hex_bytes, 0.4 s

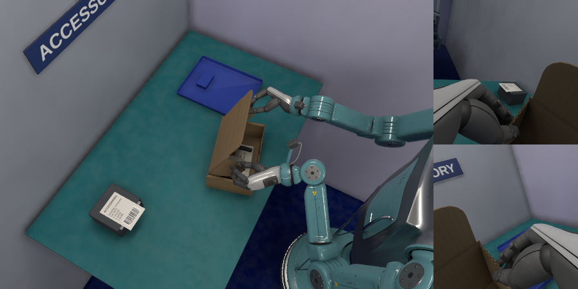R 142 928 660, -85 47 -24, -28 -1 96, 0, tips 16 38 125, 22 55 126, 5 52 125. L 88 927 445, -65 47 60, 68 1 73, 1, tips 16 -37 124, 19 -54 126, 5 -52 125. Base. Camera 1902, 3 87 49, 100 -3 0

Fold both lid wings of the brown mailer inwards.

5F37747F58309327F4FFF80080080080080080080981380B5F288B7FD7DC93481EFE7800800800800800800800800800800800800
